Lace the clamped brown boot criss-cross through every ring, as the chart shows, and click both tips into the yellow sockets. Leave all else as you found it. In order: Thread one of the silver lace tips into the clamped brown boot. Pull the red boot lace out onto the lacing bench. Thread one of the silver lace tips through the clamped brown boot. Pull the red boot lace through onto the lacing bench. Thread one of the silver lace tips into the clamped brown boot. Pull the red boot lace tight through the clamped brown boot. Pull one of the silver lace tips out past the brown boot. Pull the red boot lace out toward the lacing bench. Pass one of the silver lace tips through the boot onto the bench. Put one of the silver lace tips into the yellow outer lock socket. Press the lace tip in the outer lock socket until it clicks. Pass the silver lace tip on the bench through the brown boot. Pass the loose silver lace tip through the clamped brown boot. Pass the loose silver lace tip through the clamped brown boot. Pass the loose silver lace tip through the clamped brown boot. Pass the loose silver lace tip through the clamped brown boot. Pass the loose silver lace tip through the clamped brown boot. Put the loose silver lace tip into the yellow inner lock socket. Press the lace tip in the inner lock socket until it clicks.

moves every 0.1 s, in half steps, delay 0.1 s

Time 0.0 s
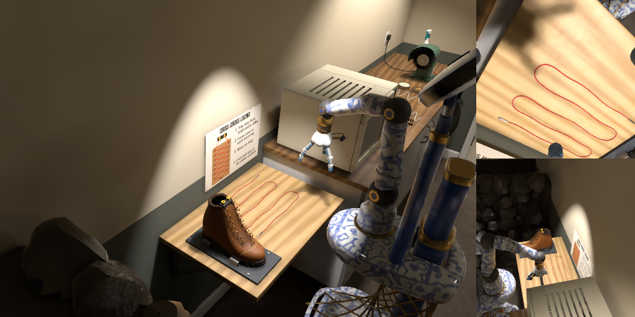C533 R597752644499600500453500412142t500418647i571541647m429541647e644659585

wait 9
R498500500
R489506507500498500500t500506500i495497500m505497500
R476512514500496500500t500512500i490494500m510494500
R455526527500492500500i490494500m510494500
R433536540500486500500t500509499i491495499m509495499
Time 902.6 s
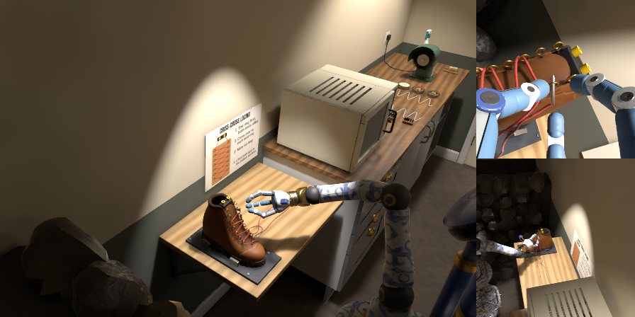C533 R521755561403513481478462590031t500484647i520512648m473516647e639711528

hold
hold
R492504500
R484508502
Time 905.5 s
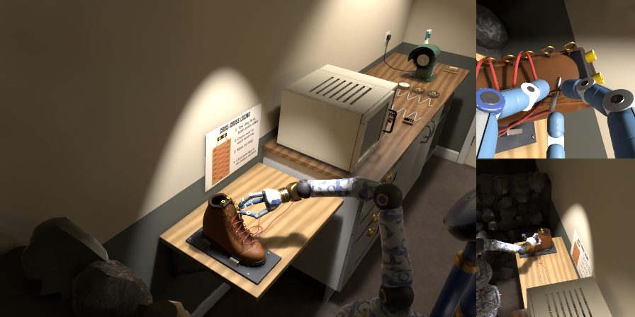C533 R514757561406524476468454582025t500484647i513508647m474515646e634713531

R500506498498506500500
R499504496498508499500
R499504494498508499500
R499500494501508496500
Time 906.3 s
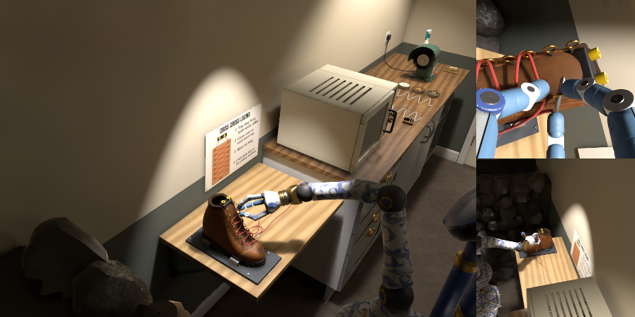C533 R513758560405530488475453584025t500484647i513508647m474515646e634710525

R497498497506508492500
R498498499503506495500
hold
hold
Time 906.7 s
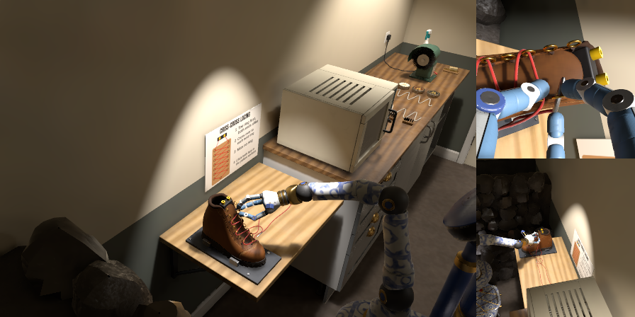C533 R512758559406535494477451584025t500484647i513508647m474515646e634708520

hold
hold
R500500500503504497500
R498500499505508495500
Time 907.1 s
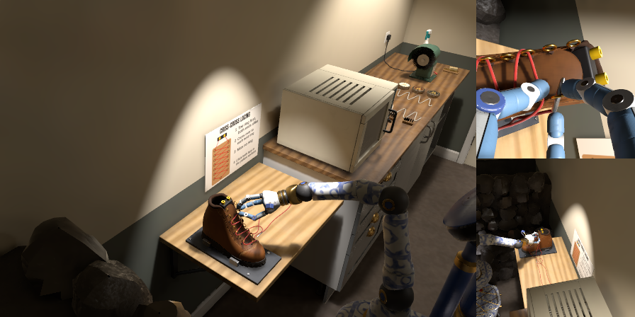C533 R512758559406535495477451584025t500484647i513508647m474515646e634708520

R495500497505512495500
R495500497504514493500
R495500497506514492500
R495500497506514492500
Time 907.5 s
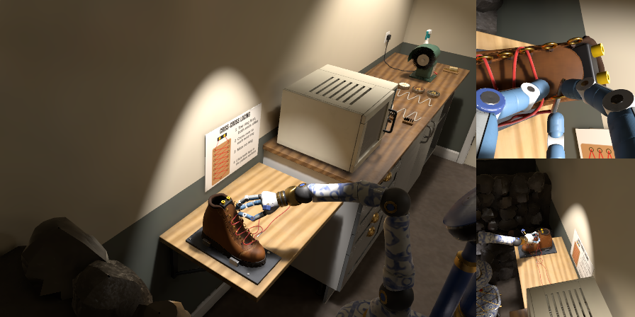C533 R512758559408539504482449584025t500484647i513508647m474515646e634707516

R495500497506514490500
R497500497506514490500
R498500499508516490500
R496498499508516490500
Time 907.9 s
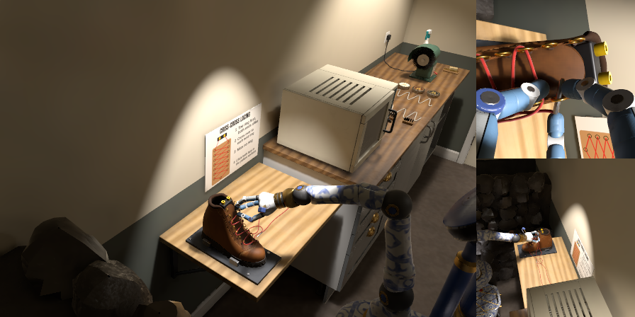C533 R511759559412545515487446583025t500484647i513508647m474515646e633706512

R495498497506514492500
R498498499505510495500
R500500500503506497500
R500500500
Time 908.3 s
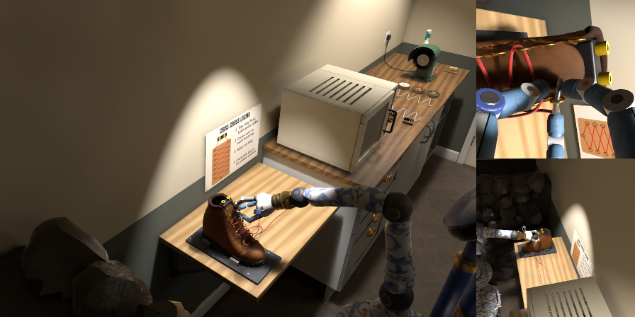C533 R510758559416548524491443581025t500484647i513508647m474515646e632705507

hold
R500500500
hold
R498498500498504500500
R498498499496506501500
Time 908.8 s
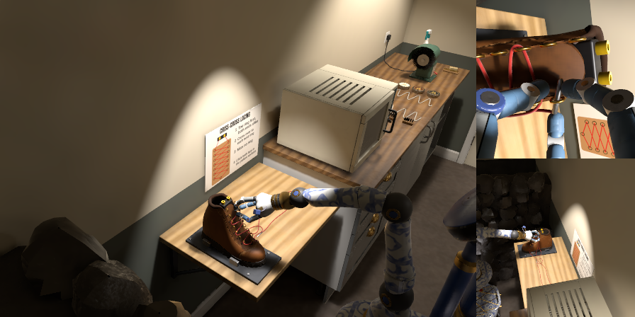C533 R510758559416548525491442581025t500484647i513508647m474515646e632705507

R496500499498508499500
R496500499501510496500
R496500499503512495500
R498500499503512495500
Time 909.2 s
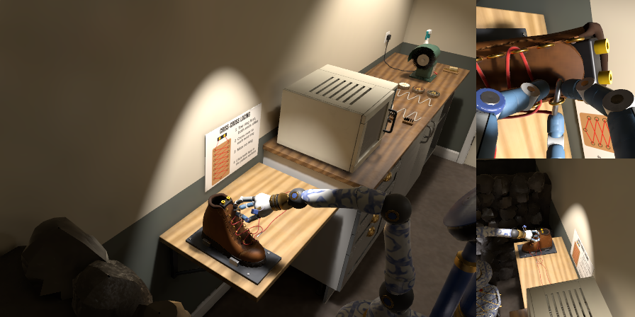C533 R510758559418549529495444582025t500484647i513508647m474515646e630705505

R498500500504512493500
R498500500504512493500
R498500500505510495500
R499498502503510497500
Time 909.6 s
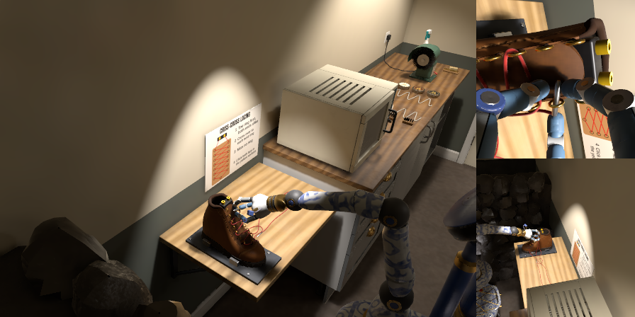C533 R509758559423552537499441581025t500484647i513508647m474515646e627705500

R498498500501506498500
R500500500
hold
hold
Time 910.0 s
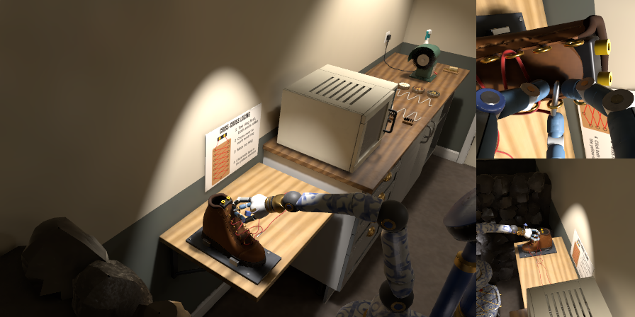C533 R509758559425552540502440580025t500484647i513508647m474515646e625705497

R498500500
R499500502
hold
hold
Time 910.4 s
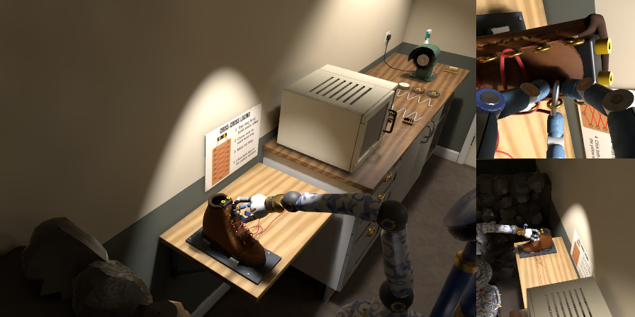C533 R509758559425552541502440580025t500484647i513508647m474515646e625705497

hold
Rm501499501
hold
Rm501499500
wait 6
Rt500506500i495497500
hold
hold
hold
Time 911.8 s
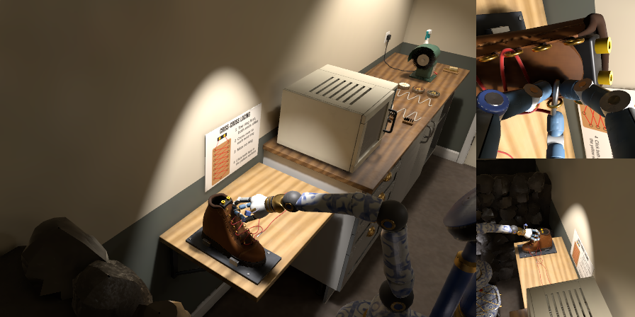C533 R509758559425552541502440580019t500488647i511506647m475514646e625705497

Rt500503499i497498498
Rt500504499i496497497
Rt500504498
Rt500504498i496496497
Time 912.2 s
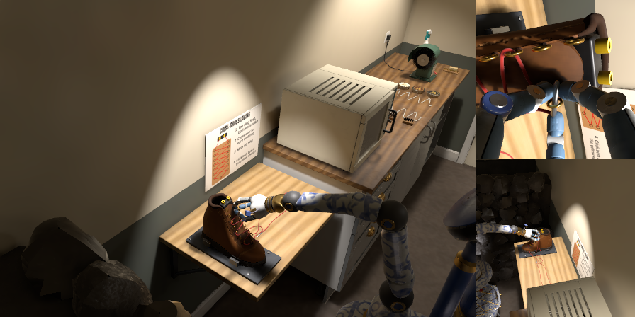C533 R509758559425552541502440580017t500490647i509506647m475514646e625705497

Ri496495497m501500500
Rt500504498i495494497
hold
hold
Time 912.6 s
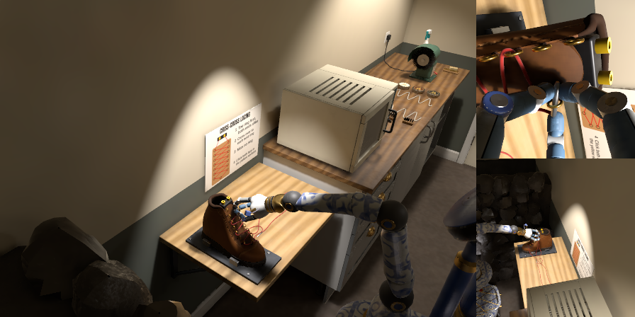C533 R509758559425552541502440580017t500490647i509506647m475515647e625705497

Rt500499500i500498500m494503500
hold
Ri500497500m494503500
Rt500501499i499497499m494504500
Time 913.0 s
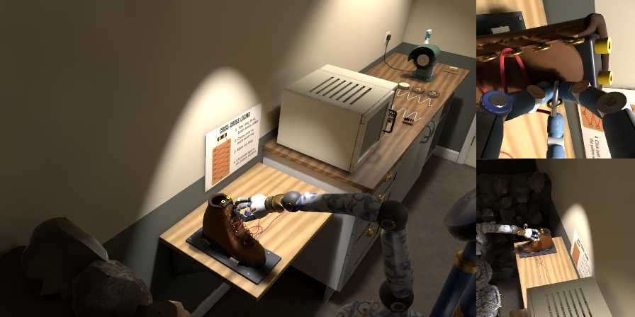C533 R509758559425552541502440580021t500489647i509506647m472516647e625705497

Rt500503499i498497498m495503500
Rt500504499i496497498
hold
hold
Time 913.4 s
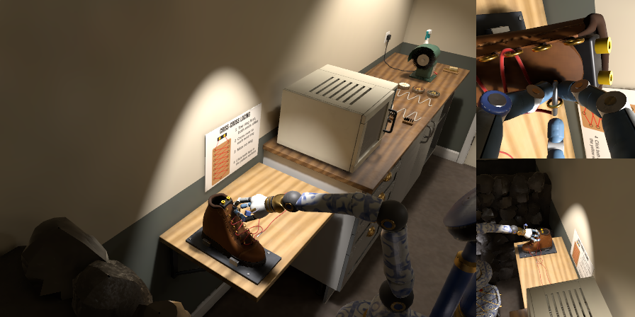C533 R509758559425552541502440580025t500489647i509505647m466520647e625705497

hold
R497498497
R495498495
R494496493
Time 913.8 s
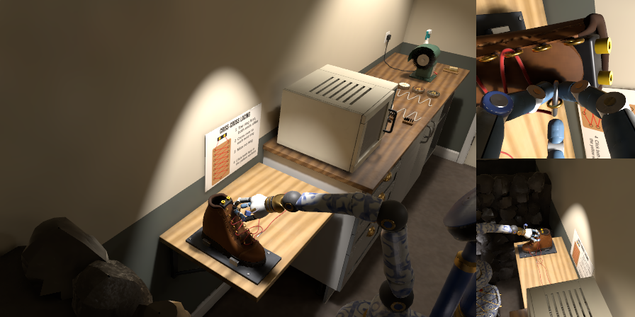C533 R509758559425552540502440580025t500490647i509505647m465520647e625705497

R494496491
R491496490
R491496490
R493494489
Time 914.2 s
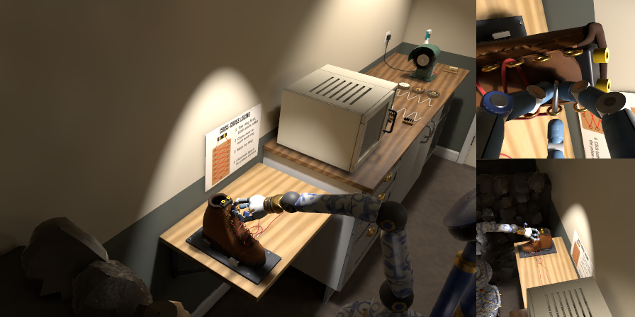C533 R507758557425553540502440580025t500490647i509505647m465520647e624705496

R497492488
R501490487
R507488484
R511488485
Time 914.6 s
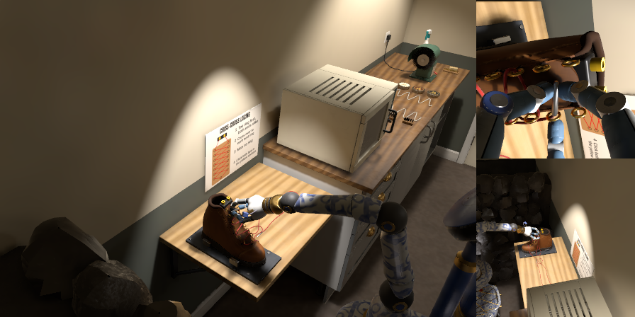C533 R506756555425552540502440580025t500490647i509505647m465520647e624705495

R511488487
hold
R501496498
hold
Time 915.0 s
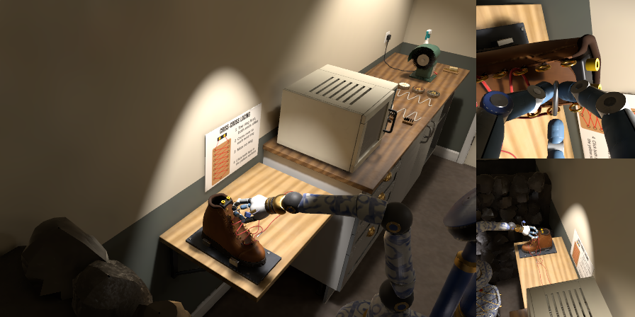C533 R508754552425552540502440580025t500490647i509505647m465520647e627704494

hold
hold
hold
hold
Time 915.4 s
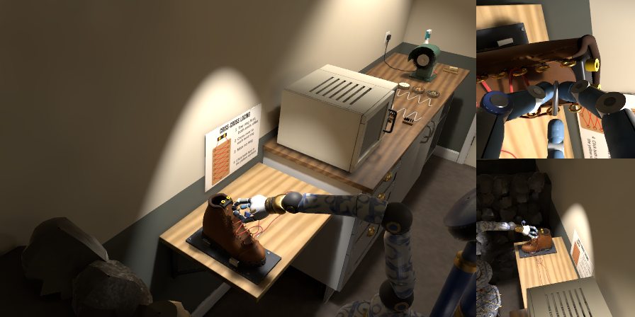C533 R508754552425552540502440580025t500490647i509505647m465520647e627704494

hold
hold
hold
hold
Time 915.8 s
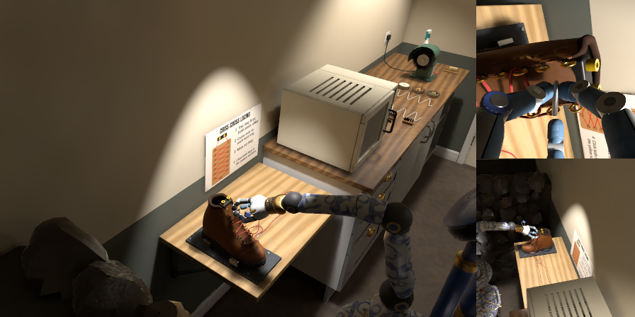C533 R508754552425553540502440580025t500490647i509505647m465520647e627704494

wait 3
R508496498503496495500
R513492495506490492500
R521488493509482488500
R525486492513478485500
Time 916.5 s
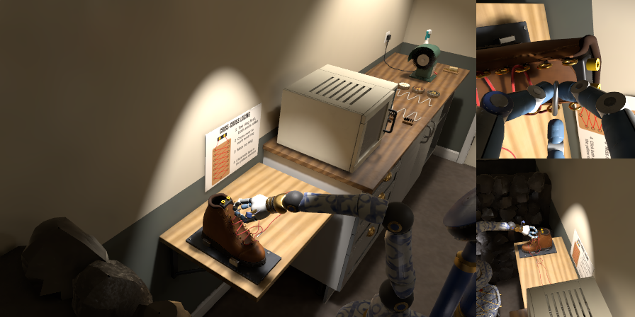C533 R510753552425554539497439579025t500490647i509505647m465520647e629704494

R527486492518474479500
R524490490525470474500
R519496495533464466500
R516500498538460460500
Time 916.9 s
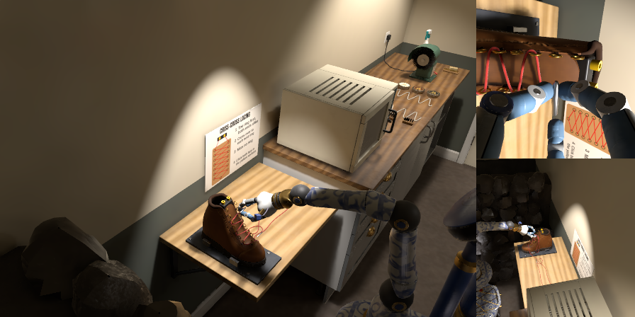C533 R515751550427559533475431568025t500490647i509505647m465520647e634703495

R516502500541458456500
R516502498541456456500
R515504501539452458500
R515504501538450458500
